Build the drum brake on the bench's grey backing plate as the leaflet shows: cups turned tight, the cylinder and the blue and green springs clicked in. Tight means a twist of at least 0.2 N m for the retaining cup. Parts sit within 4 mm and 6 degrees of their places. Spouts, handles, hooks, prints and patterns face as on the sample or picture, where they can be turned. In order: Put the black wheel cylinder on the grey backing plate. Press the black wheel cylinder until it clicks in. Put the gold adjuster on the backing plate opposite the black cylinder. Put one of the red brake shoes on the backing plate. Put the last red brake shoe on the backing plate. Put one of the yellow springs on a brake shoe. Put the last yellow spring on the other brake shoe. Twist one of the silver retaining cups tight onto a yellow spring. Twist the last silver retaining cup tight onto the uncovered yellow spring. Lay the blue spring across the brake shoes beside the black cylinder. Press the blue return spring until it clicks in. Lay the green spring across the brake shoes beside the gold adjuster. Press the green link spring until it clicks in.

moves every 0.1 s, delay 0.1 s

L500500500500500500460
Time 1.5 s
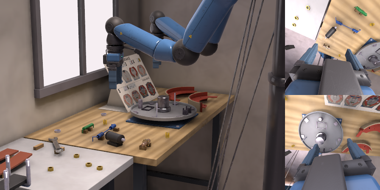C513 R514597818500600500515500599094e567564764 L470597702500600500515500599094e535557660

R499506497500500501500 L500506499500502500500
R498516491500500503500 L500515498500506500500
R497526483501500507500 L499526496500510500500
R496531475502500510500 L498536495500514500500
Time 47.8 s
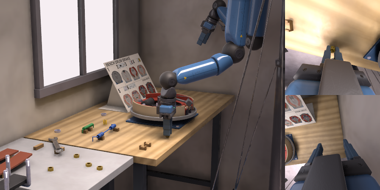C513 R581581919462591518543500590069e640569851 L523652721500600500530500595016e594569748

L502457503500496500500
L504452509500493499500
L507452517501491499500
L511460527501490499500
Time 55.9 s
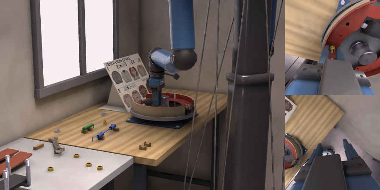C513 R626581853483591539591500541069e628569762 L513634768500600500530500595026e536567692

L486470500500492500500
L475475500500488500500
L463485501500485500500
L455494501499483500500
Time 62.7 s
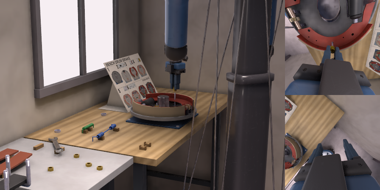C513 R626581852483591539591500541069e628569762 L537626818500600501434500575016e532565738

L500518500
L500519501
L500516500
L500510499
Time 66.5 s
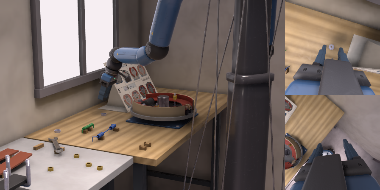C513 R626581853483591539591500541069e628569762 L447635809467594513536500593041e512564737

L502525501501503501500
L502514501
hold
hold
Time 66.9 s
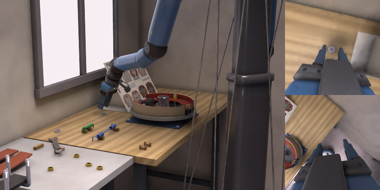C513 R626581853483591539591500541069e628569762 L447647809466593516543500590041e510563739

hold
hold
L501509500
L501518500
L500520500
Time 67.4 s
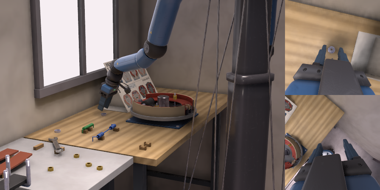C513 R626581852483591539591500541069e628569762 L447649809466593517543500590041e510563739

L500516500
L500508500
hold
L500500499
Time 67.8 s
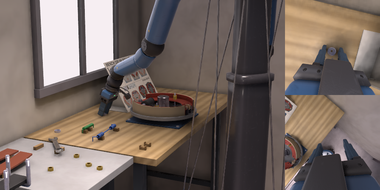C513 R626581853483591539591500541069e628569762 L447655809466593517543500590041e508561743

L500500499
L500500500500500500460
hold
hold
hold
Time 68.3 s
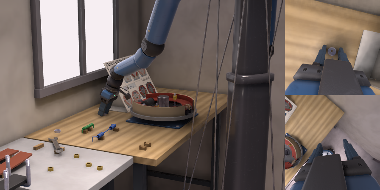C513 R626581853483591539591500541069e628569762 L447655809466593517543500590041e507561743

hold
hold
L500497500
L500488500
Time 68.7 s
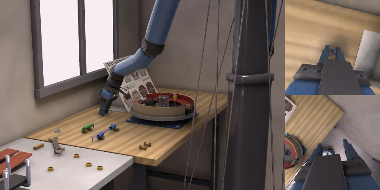C513 R626581853483591539591500541069e628569762 L447655809466593517543500590026e507561743

L501476500
L504463500
L509455500
L517455501
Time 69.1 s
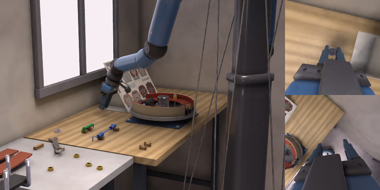C513 R626581853483591539591500541069e628569762 L448645809466593517543500590026e511564738

L526460503
L536468505
L543478505
L548488505
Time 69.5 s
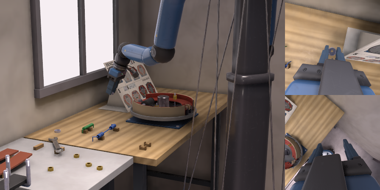C513 R626581852483591539591500541069e628569762 L459627810466593517543499590026e519567731

L550494506
L550498506
L550500506
L550501506
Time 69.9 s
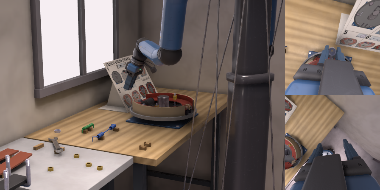C513 R626581853483591539591500541069e628569762 L481623813466593517543500590026e525568727

L550500506
L550500506
L550500506
L550501506
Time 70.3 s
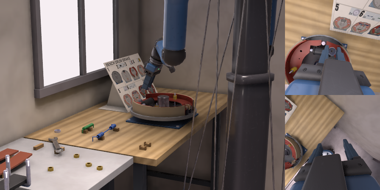C513 R626581853483591539591500541069e628569762 L503623815466592517543500590026e529568726

L550501506
L549500506
L546501505
L534506504
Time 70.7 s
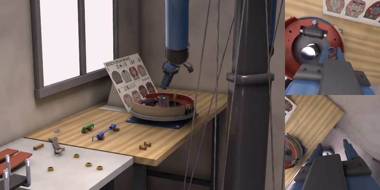C513 R626581853483591539591500541069e628569762 L523624818466592517543500590026e533568729

L520511502
L508508501
hold
L499499500500500500500
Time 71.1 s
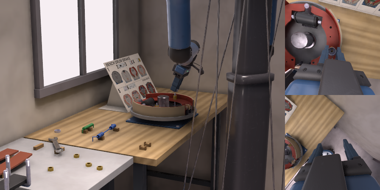C513 R627581853483591539591500541069e628569762 L536627819466593516543500590026e535567732

hold
L500500500
L501505500
L501509500
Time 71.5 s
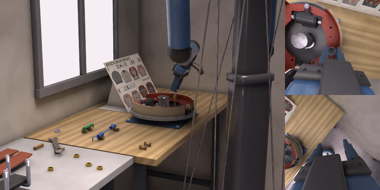C513 R626581852483591539591500541069e628569762 L536627819466593516543500590026e535567732

L500510500
L499509500500501500500
L500506500499508500500
L501502500499515499500
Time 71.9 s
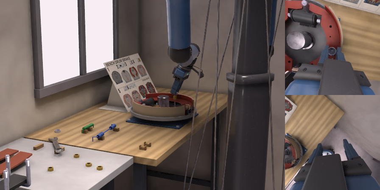C513 R626581853483591539591500541069e628569762 L536631819466592517544500590026e535567733

L501502500499518499500
L501501500499519500500
L501501500500519500500
L501501500500519500500
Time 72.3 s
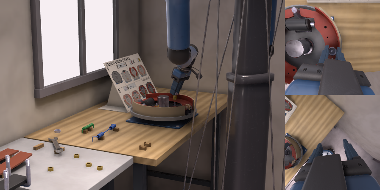C513 R626581852483591539591500541069e628569762 L536631819471593524565500576026e534568728

L501501500500519500500
L501501500499519500500
L501501500499519500500
L501501500500519500500
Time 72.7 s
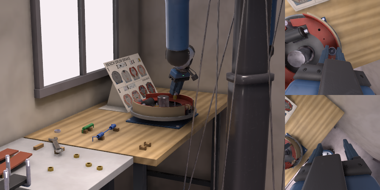C513 R626581852483591539591500541069e628569762 L536631820479593532584500555026e532569724

L501501500500519500500
L501501500500519500500
L501501499500519500500
L501501499500518500500
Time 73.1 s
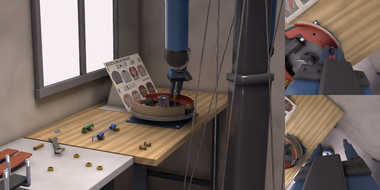C513 R626581852483591539591500541069e628569762 L537631820489593536596500528026e531569720

L501501499499518500500
L501501499499519500500
L501501499500519501500
L501501499500519501500
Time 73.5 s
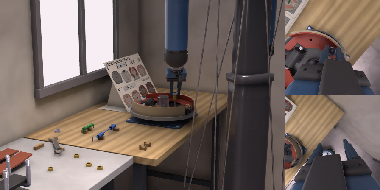C513 R626581853483591539591500541069e628569762 L537631820500593538600500500026e530569719

L501501499500519500500
L501501499500519500500
L501501499500518501500
L501501499500518501500
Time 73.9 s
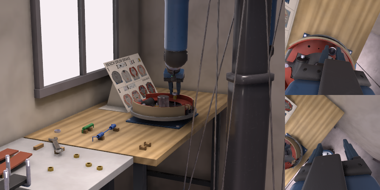C513 R626581853483591539591500541069e628569762 L538631820511593536596500472026e530569719

L500501499499519501500
L500501499499519501500
L500501498500519500500
L500500498500519500500
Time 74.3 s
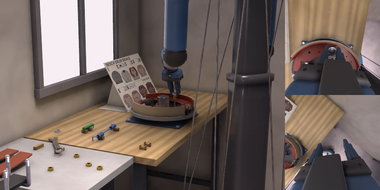C513 R626581852483591539591500541069e628569762 L538631820519593532586500449026e529569722

L500500499500513501500
hold
hold
hold
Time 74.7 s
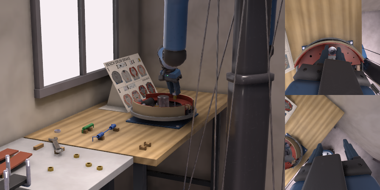C513 R626581853483591539591500541069e628569762 L538631819525593528575500433027e529569723

L501500500500501500514
hold
hold
L500500500
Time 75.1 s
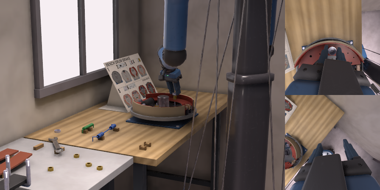C513 R626581852483591539591500541069e628569762 L538631819525593528574500433036e529569723

L498493499
L495482498500499500500
L486478492500495500500
L471481484500488500500
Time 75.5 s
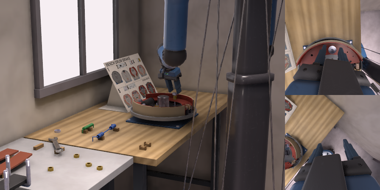C513 R626581853483591539591500541069e628569762 L537628819525593528574500433041e529569723

L460489477500484500500
L455496474500484500500
L453499474500484500500
L452500474500483500500
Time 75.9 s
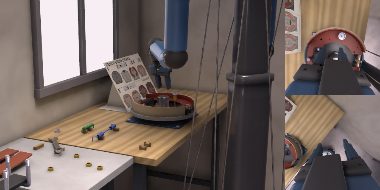C513 R626581852482591539591500541069e628569762 L521622810518593533587500450041e529569713

L452501474500483500500
L452501473499483501500
L452500473499484501500
L452500473500484500500
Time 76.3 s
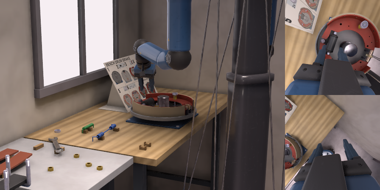C513 R626581853482591539591500541069e628569762 L500622798510593536597500474041e532569707

L451500473500483500500
L451500473500483501500
L452501473499483501500
L452501473499483501500
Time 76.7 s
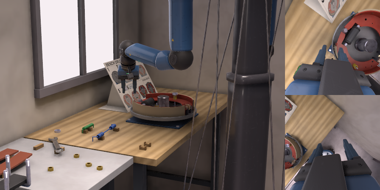C513 R626581852482591539591500541069e628569762 L478622786501592538600500499041e534569707

L451500473500483501500
L451500472500484500500
L451500472499484500500
L451500472499483500500
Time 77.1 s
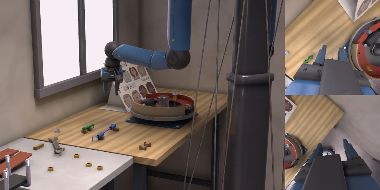C513 R626581853482591539591500541069e628569762 L457622774491592537597500524041e531569711

L451500472500483501500
L451500472500483501500
L451500472499483500500
L452500472499484500500
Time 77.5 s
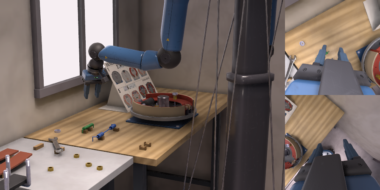C513 R626581853482591539591500541069e628569762 L436622761482593534588500548041e522569715

L453504472500484501500
L455509473500483501500
L459515476499482500500
L466522479499481500500
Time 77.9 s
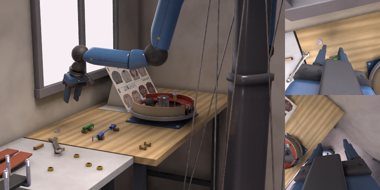C513 R626581853482591539591500541069e628569762 L415624749474593528573500568041e508567716

L474529484500481501500
L483536489500482501500
L491536494500485500500
L497530498500491500500
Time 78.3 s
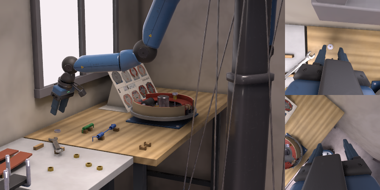C513 R626581852483591539591500541069e628569762 L403637741468593519551500586041e498564717

L500520500499496501500
L501509500
hold
L500499500
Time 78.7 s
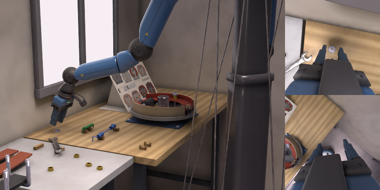C513 R626581853483591539591500541069e628569762 L402646741466593516543500590041e495562718

hold
L500505501
L500514501
L500519501
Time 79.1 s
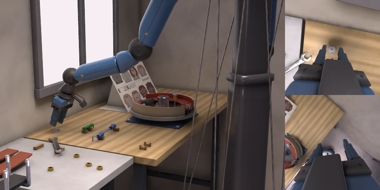C513 R626581852483591539591500541069e628569762 L402648741466593516543501590041e494562718

L500519500
L500513500
hold
hold
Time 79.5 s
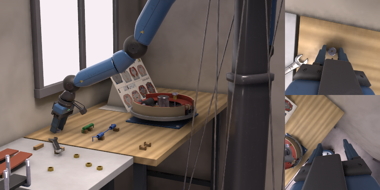C513 R626581853483591539591500541069e628569762 L402655741466593516543501590041e489560719

hold
hold
L500500500500500500460
hold
hold
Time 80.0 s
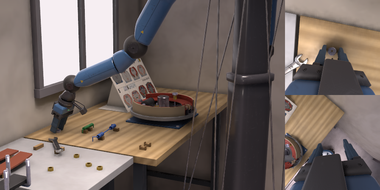C513 R626581853483591539591500541069e628569762 L402655741466593516543501590041e489560719

hold
hold
hold
L500493500
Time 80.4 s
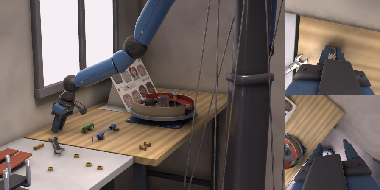C513 R626581853483591539591500541069e628569762 L402655741466593516543501590026e489560719

L500482500
L502469500
L506458502
L513454505
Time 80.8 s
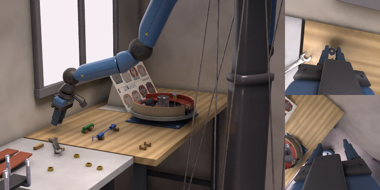C513 R626581853483591539591500541069e628569762 L402645741466593516543501590026e495562718

L522456508
L531463512
L539473515
L544484517501500499500
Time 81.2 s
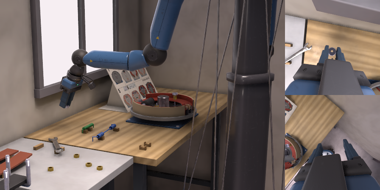C513 R626581853483591539591500541069e628569762 L413627745465592516543501590026e509567717

L547492518
L548497519
L548500519
L548501517
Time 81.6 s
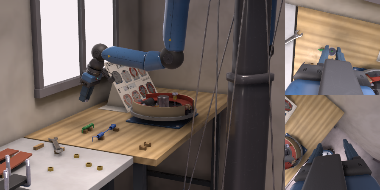C513 R626581853483591539591500541069e628569762 L434623754466593516543500590026e526569713

L549501516
L549500515
L549500514
L550501512
